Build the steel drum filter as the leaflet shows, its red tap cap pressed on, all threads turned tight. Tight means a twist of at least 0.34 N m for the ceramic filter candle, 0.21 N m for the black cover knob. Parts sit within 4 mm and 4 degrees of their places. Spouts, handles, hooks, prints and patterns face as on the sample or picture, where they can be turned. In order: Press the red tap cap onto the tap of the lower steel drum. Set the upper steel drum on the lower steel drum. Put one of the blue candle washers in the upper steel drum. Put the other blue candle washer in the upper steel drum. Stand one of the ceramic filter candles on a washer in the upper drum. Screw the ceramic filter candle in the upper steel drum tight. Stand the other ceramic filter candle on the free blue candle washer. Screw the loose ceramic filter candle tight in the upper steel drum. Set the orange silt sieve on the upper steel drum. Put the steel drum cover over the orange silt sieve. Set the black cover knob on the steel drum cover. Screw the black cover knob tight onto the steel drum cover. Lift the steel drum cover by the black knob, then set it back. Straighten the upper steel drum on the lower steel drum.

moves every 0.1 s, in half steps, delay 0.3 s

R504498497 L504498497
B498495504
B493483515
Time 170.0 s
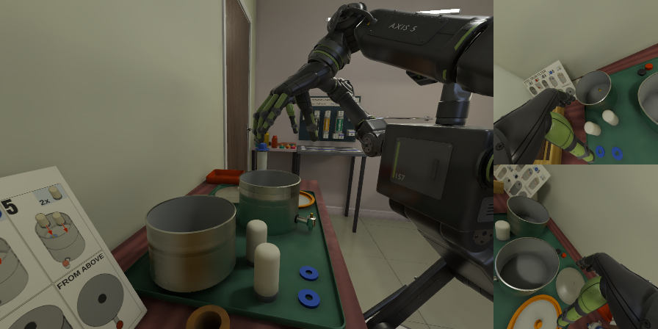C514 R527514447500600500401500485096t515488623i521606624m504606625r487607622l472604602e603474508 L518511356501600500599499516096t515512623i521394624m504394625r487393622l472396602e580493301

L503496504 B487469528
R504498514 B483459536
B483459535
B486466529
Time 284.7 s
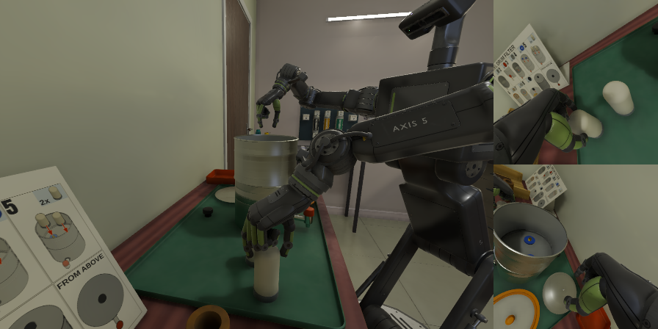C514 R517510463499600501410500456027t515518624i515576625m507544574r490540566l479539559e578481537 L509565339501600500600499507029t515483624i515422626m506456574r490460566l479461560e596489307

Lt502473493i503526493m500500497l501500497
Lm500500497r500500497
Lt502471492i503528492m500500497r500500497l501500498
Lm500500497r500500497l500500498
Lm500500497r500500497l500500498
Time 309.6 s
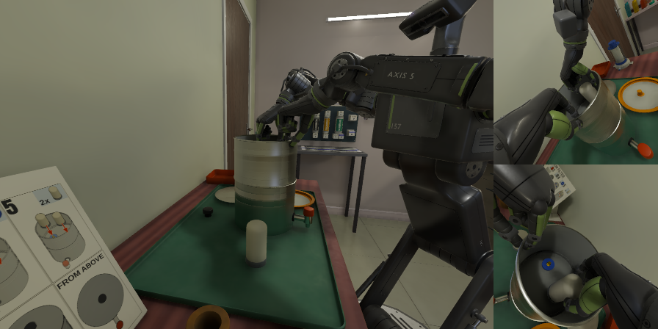C514 R515525426499600500405499468030t515515624i515576626m507544574r490540566l479539559e556463509 L528520396484597520561526425000t516458623i517446625m506455562r490457556l478458551e594494309

R502498498500606500500t504517497i502482496r500500497l501500497
R502498498500608500500t504516497i501485497m500500497l501500497e475486397
R504498498500598500500t504515498m500500497r500500497l501500498
R504498498502584502500t504512498i501489498l500500498
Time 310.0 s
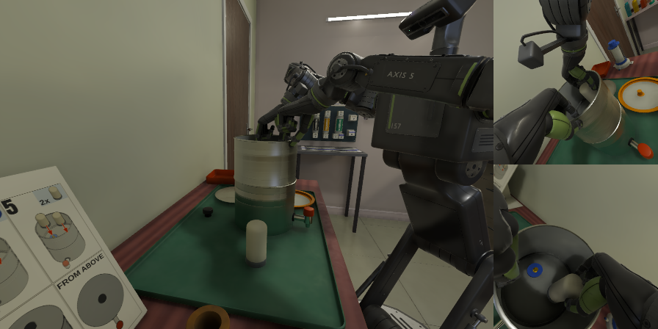C514 R516525427499600500403499525028t513516624i515574626m507544572r490540565l479539558e552459497 L528520396484597520561525425000t516458623i517446625m506455562r490457556l478458551e594493309

R502498498502554500500t502506499i501495499m500500499r500500499l500500499
Rt500499500i501500500m500500502r500500502l500500501
Rt500497500i501502500r500500502
R500496502500498500500t500495500i500504500
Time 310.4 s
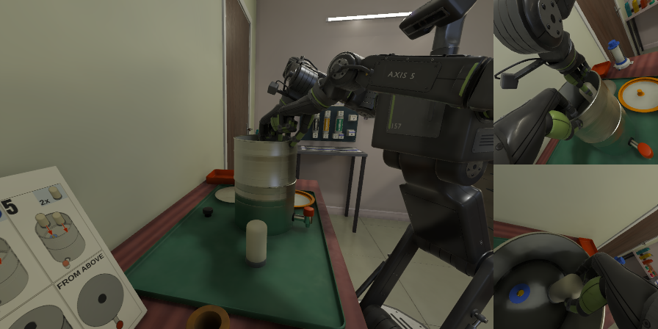C514 R516525426499600501440499580027t513516624i515574625m507544569r491540561l479539555e547458479 L528520396484597520561526425000t516458623i517446625m506455562r490457556l478458551e594493309

R502496500500478500500t501493500i500509500m500500502r500500501l500500502
R502498500500450500500t502495500m500500502r500500502e507494534
R502498502500424500500t502498500i500505500m500500502l500500502
R502498504500406500500t501501500e518500580
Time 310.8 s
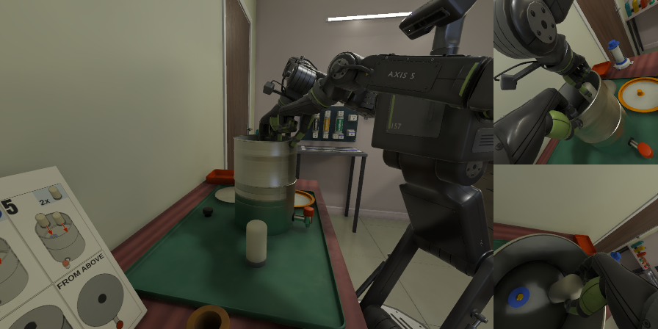C514 R516525426499600501441499581033t513512624i516578625m507544571r491540563l479539557e547459477 L528520395484597520561526425000t516458623i517446625m506455562r490457556l478458551e595493309

R502498502500396500500m500500501r499500501l500500501
R502498502500394500500i499500500e529518599
R502498500500404500500
R502498500500418500500t501502500i500498500
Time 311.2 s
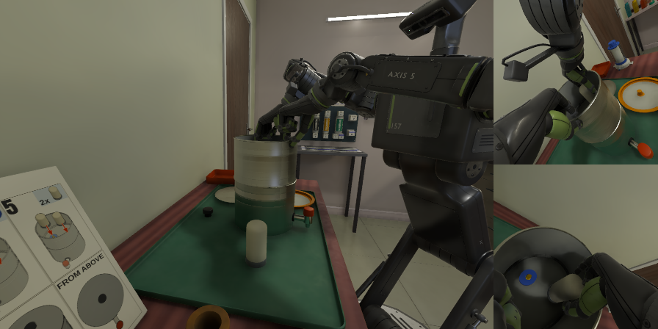C514 R516525426499600501406499533039t515510624i516584625m507544573r491540565l479539559e549458489 L528520396484597520561526425000t516458623i517446625m506455562r490457556l478458551e594493309

R500498500498448500500t500505500i500495500
hold
Rt500505500i500495500
R504498498500504500500i500495500
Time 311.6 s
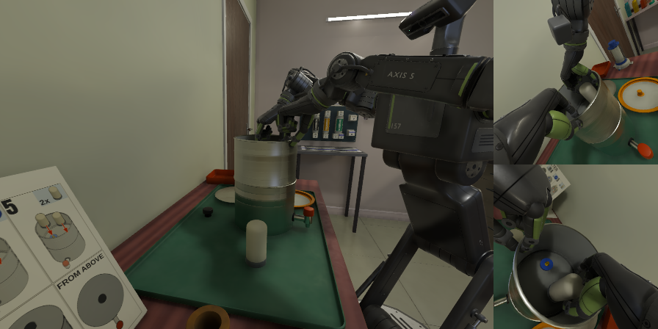C514 R516525427499600501405499468037t515511624i515583625m507544574r490540566l479539559e555463507 L528520396484597520561526425000t516458623i517446625m506455562r490457556l478458551e595493309

R502498500500524500500t500503500
R502498500500550500500e485478458
R502498498500574500500t502509499i501492499m500500498r500501498l500500498
R502498498500594500500t503515498i501486497m500500497r500500497
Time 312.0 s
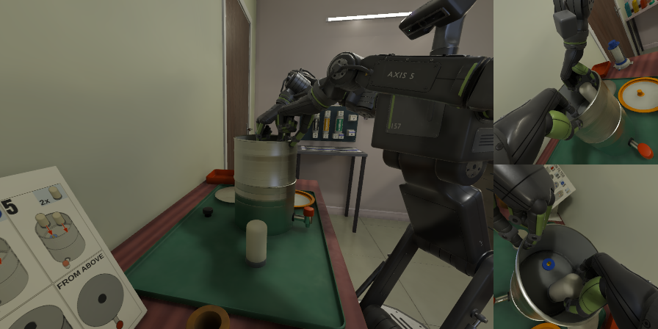C514 R515525427499600500405499468030t514516624i515577625m507544574r490540566l479539559e556464510 L528520396484597520561526425000t516458623i517446625m506455562r490457556l478458551e594493309

R502498498500606500500t503517498i501485497m500500497l501500497e469480399
R502498498500606502500t504519497i502484497m500500497r500500497
R502498498502598502500m500500497r500500497l501501498 Lt504472486
R502498500502584500500t504516498i502486498m500500497l501501498e486504426
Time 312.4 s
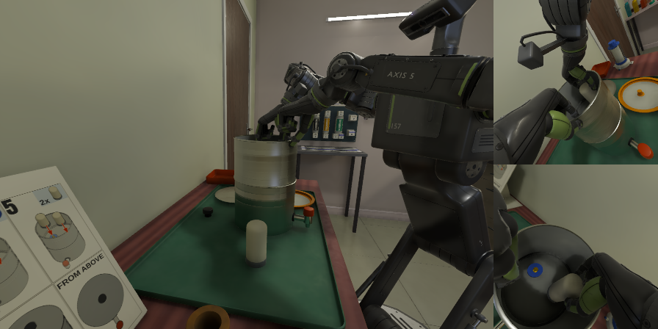C514 R516525427499600500403500526027t513516624i515574625m507544572r490540564l478539557e551460497 L528520396484597520561526425000t516458623i517446625m506455562r490457556l478458551e594493309

R502498500500556500500t504515498i501487498m500500497r500500497l500500498
Rt504513498i500488498m500500497l500500498
R500498502500506500500t504511498i500490498m500500497r500501497l500500498
Rt504509499i500492499m500500497l500501498
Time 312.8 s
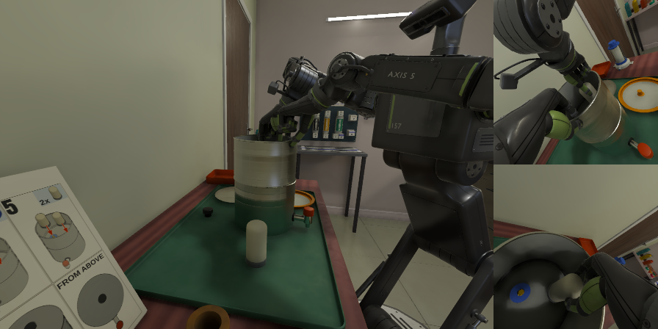C514 R516525426499600500439499579027t513517624i516575625m507544568r490540561l479540555e547458479 L528520396484597520561526425000t516458623i517446625m506455562r490457556l478458551e594493309

R502498500t503508499i501493499
R502498500t501504500i500497500m500501500
R502498500500498500500t499500500i500501500m500500502r500499501l500499501
Rt500498500i500502500
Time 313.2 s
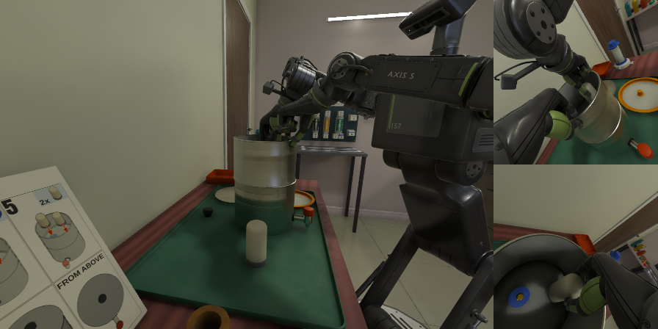C514 R516525426499600500444499583028t514517624i515575625m507544564r490541558l478541552e547459477 L528520396484597520561526425000t516458623i517446625m506455562r490457556l478458551e594493309

R502498500500496500500t500496500i500504500
R502498500500478500500t500492500i500508500m500500503r500500502l500500502
R502498502500452500500t501495500m500500505r500499503l500500503
R502498502500426500500i500504500m500500506r500501505l501500503e511496558
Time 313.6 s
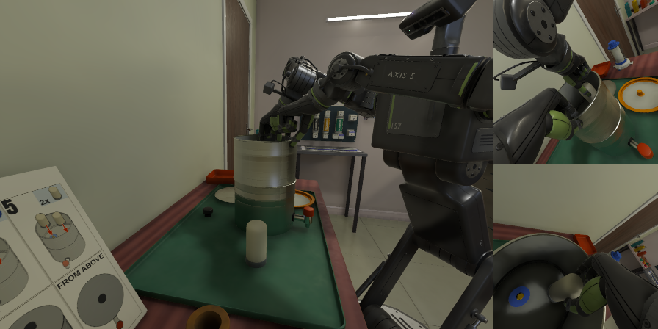C514 R516525426499600500443499582030t514515624i515577626m507544566r490540558l478540553e547459477 L528520396484597520561526425000t516458623i517446625m506455562r490457556l478458551e594493309

R502498502500406500500t501500500m500500505r500500504
R502498502500396500500r500501503l500500502e524508591
R502498502500394500500m500500502r500500502l500500502
R502498500500404502500r500500502
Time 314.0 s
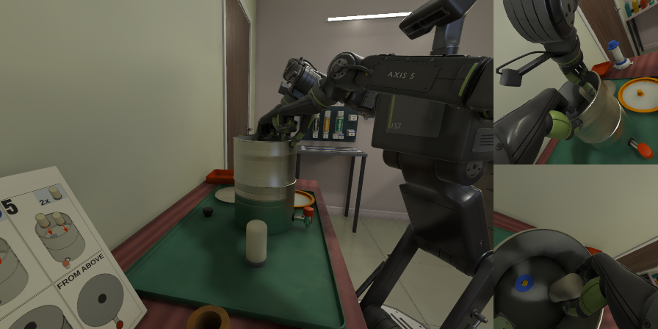C514 R516525426499600500414499551039t515510624i514584626m507544571r490540562l478540556e548458485 L528520396484597520561526425000t516458623i517446625m506455562r490457556l478458551e594493309

R500498500500418502500t500502500i500499500l501499502e524526567
R500498500500448500500t500505500i500491500
hold
Rt500504500i501495500
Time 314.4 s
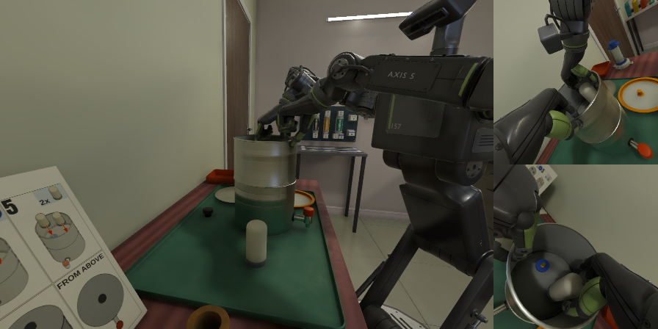C514 R516525426498600501402499480039t515510624i514584626m507544574r490540565l478540558e554462504 L528520396484597520561526425000t516458623i517446625m506455562r490457556l478458551e594494309

R504498498500504500500t500504500i501497500
R504498498500522500500
R502498498500548500500t500504500i500499500
R502498498500576500500t501504500i500494499e476474437
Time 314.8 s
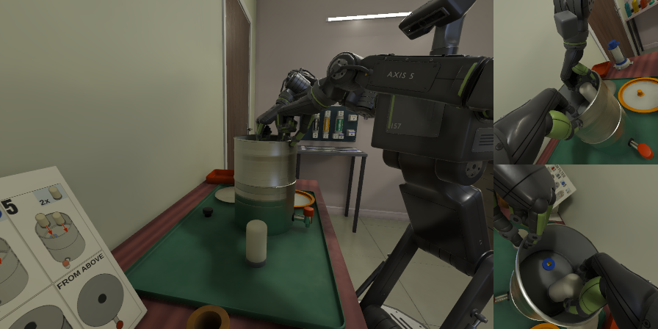C514 R515525427499600501406499465031t515514624i515577626m507544574r490540566l479539559e556464509 L528520396484597520561526425000t516458623i517446625m506455562r490457556l478458551e594493309

R502498500500596500500t502510499i501488498m500500497r500501498l500501498
R502498498500606502500t504517497i502482496r500500497l501500497
R502498498500608502500m500500497l501500497e475488399
R502498498500598500500i501484497m500500497r500500497l501500498
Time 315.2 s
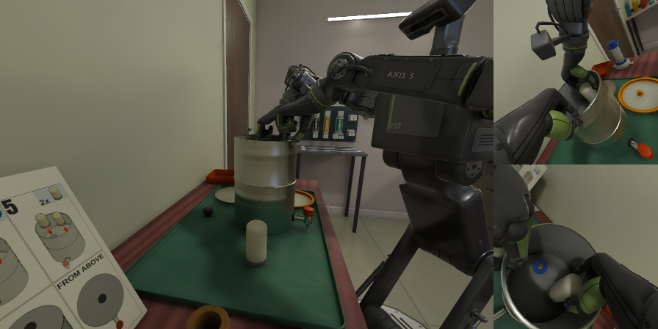C514 R516525427499600500400499506029t513516624i515575626m507544574r490540566l479539559e553461502 L528520396484597520561526425000t516458623i517446625m506455562r490457556l478458551e594493309

R504496500500582500500t503513498i501486497l500500498
R504496500500554500500t501506499i500494499m500500499r500500499l500500499
Rt499500500i501500500m500500502r500500502l500500501
Rt500498500i501503500r500500502
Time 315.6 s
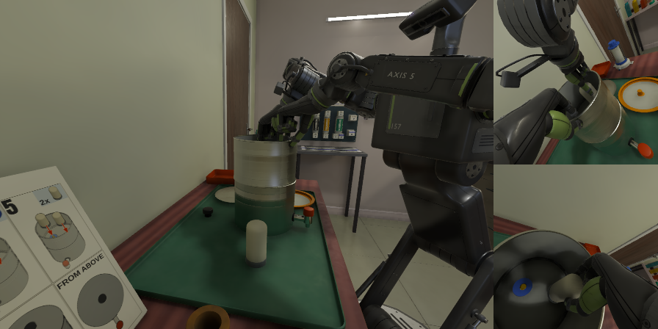C514 R516526426499600500431499572027t514517624i515574625m507544570r490540562l479539556e548458483 L528520396484597520561526425000t516458623i517446625m506455562r490457556l478458551e594494309

R502496502500496500500t500496500i500504500
R502498502502476500500t501493500i500508500m500500502r500500501l500500502
R500498502502452500500t501495500i499507500m500500502r500500502e507492532
R500498502500426500500i499504500m500500502l500500502
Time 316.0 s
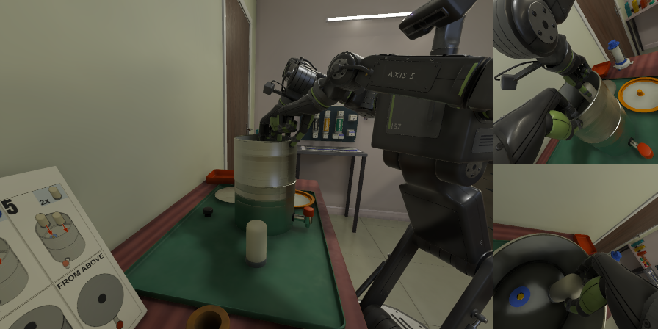C514 R516525426499600500443499582030t513515624i516577625m507544571r491540563l479539556e547459478 L528520396484597520561526425000t516458623i517446625m506455562r490457556l478458551e594493309

R502498502500406500500t501500500m500500502l500500502
R502500502500396500500r500500501e522510591
R502498500500394500500
R502498500500404500500
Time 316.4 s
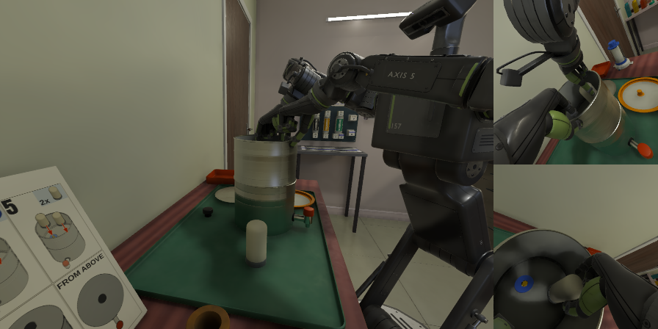C514 R516525426499600501414499551039t514510624i515584625m507544573r491540565l479539558e548458485 L528520396484597520561526425000t516458623i517446625m506455562r490457556l478458551e594493309

R502498500500418500500t500503500i500498500e526526569
R502498500500446500500t500505500i500495500
hold
Rt500504500i500495500
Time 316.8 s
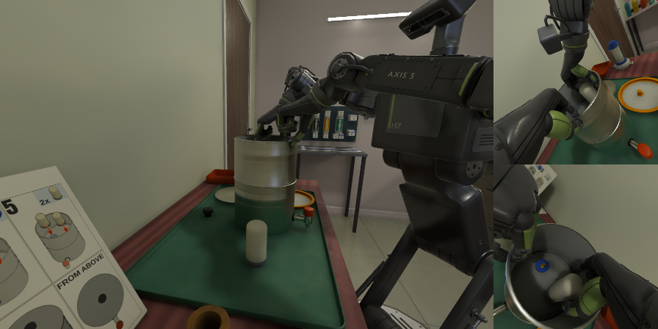C514 R515525426499600501402499480039t515510624i515583625m507544574r491540566l479539560e554462504 L528520396484597520561526425000t516458623i517446625m506455562r490457556l478458551e595493309

R502498498500504500500t500504500i500495500
R502498500500524500500
R502498500498550500500t500499500i500499500
R502500500500574500500t501506499i501493499m500500499r499500499l500500499e476476435
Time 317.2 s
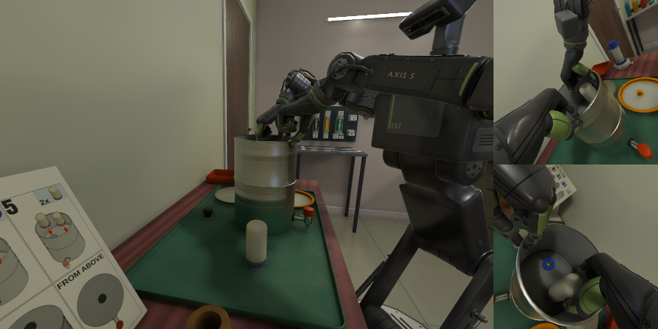C514 R515525426499600501406499465031t515515624i515578625m507544574r491540566l479539560e556464510 L528520396484597520561526425000t516458623i517446625m506455562r490457556l478458551e595493309

R502500500500594500500t502513498i502487497m500500497r500500497l500500497
R502498498500606500500t503518497i502483496l501500497e471478399
R502498498500608500500i501485497m500500497r500500497
R502496498502596502500t504518497i501484497m500500497r500500497l501501498
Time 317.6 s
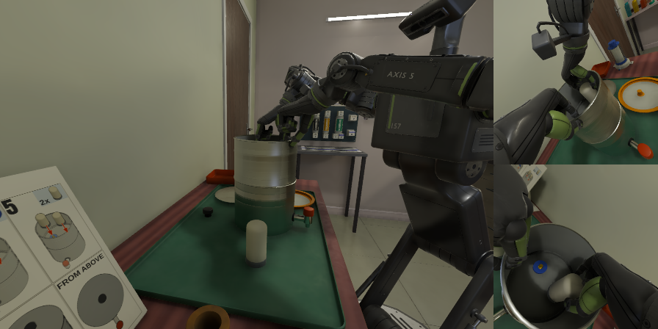C514 R515526427499600500400499506028t514516624i515575625m507544574r490540565l479539559e553461502 L528520396484597520561526425000t516458623i517446625m506455562r490457556l478458551e594493309

R504496500502582500500m500500497l501500498e488498426
R504496500500554500500t504517497i502485497m500500497r500500497l500500498
R502496500500524500500t504515498i502486498m500500497r500500497l500500498
Rt503514498i501487498m500500497l500500498e500496490
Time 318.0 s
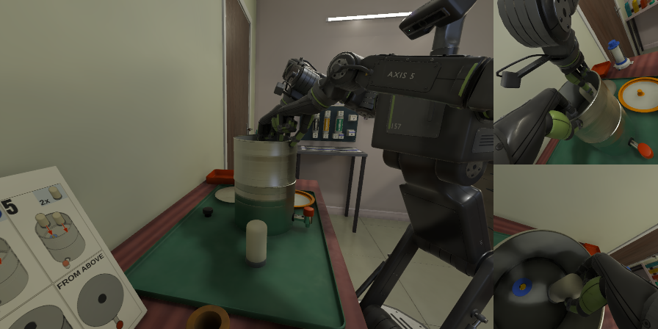C514 R516526426499600500431499572027t514517624i515574625m507544570r490540561l479540556e548459483 L528520396484597520561526425000t516458623i517446625m506455562r490457556l478458551e594493309

Rt503513499i501488498m500500497r500501498l500501498
Rt503512499i501489498m500500497l500501498
Rt503510499i501491499
Rt501504499i500496499m500501500l500499500
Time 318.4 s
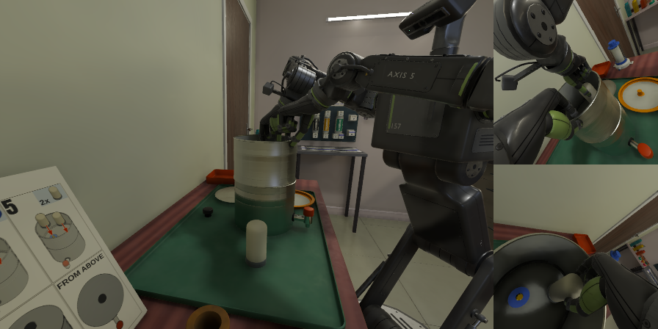C514 R516526426499600501444499583027t514517624i515574625m507544566r491540558l479540553e547458477 L528520396484597520561526425000t516458623i517446625m506455562r490457556l478458551e594493309

R502498500500498500500t500499500i500501500m500500502r500499501l500499501
R502498500500496500500t500497500i500502500
R502498502500496500500t500496500i500504500
R502498502500478500500t500493500i500508500m500500503r500500502l500500502
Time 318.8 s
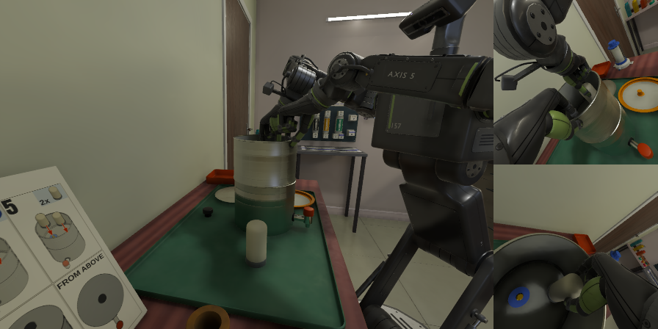C514 R516526426499600501444499583028t514516624i515575625m507544564r491541558l479540552e547458477 L528520396484597520561526425000t516458623i517446625m506455562r490457556l478458551e595493309

R502498500500452500500t500495500m500500506r500500503l501499503 Li507534479
R502498502500426500500t501498500i500504500m500500506r500499503l501500505e513492558
R500498502500406500500m500500505r500500502
R502498502500396500500r500500502l500500503
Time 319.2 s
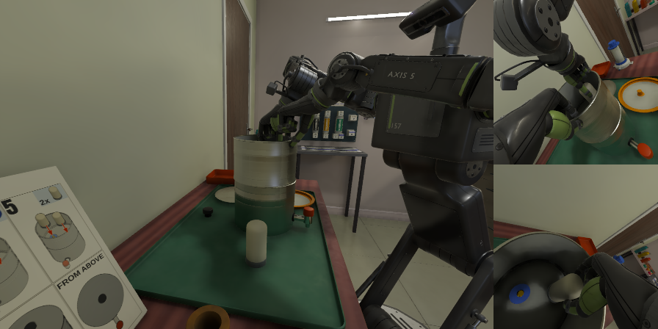C514 R516526426499600501434499575037t514511624i515582625m507544567r491540559l478539554e547457478 L528520396484597520561526425000t516458623i517446625m506455562r490457556l478458551e595493309

R502498500500394500500m500500502r500500502e527520599
R502498500500404500500l500500502
R502498500500418500500t500502500i500498500r499501503
R502498500498446502500t500505500i500495500
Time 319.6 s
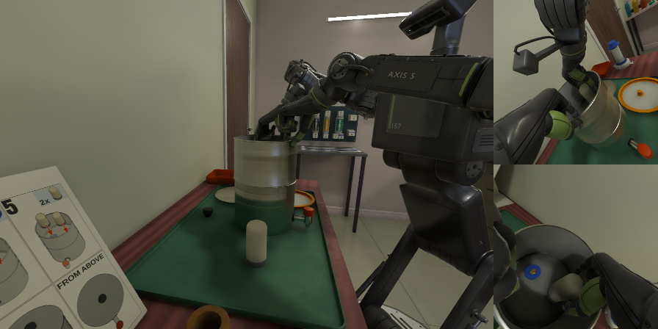C514 R516525426499600501401499514039t515510624i515584625m507544573r491539563l479539558e551458494 L528520396484597520561526425000t516458623i517446625m506455562r490457556l478458551e594493309

hold
R502500500500498500500t500504500i500495500
R502498498500504498500t500504500i500495500
R502498498500524498500e493484480
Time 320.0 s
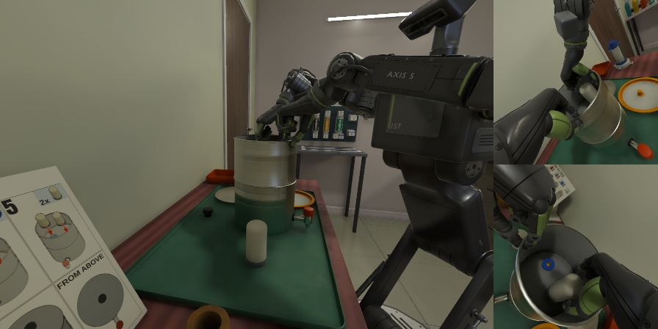C514 R515526427498600500407498465034t515513624i515581625m507544574r490540566l479539560e556463509 L528520396484597520561526425000t516458623i517446625m506455562r490457556l478458551e594493309

R502498500500550500500t500499500
R502498500500576500500t501504499i501495499l500500499
R502498498500594500500t502512499i501489498m500500497r500500497l500500497
R502498498500604500500t503518497i502484497e471478399
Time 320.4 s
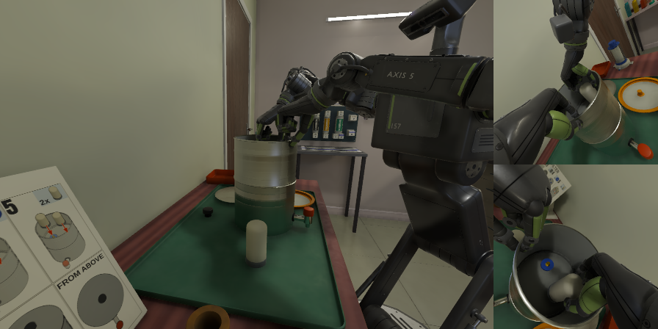C514 R515526427499600500403499476029t514516624i515576626m507544574r490540566l479539560e556462508 L528520396484597520561526425000t516458623i517446625m506455562r490457556l478458551e594493309

R504498498500608502500m500500497r500500497l501500497
R502496498502600502500t504519497i501484497m500500497r500500497l501501498
R502498498502584500500t504517497m500500497l501501498
R502498500500554500500t504516498i501485497m500500497r500500497l500500498e493504454
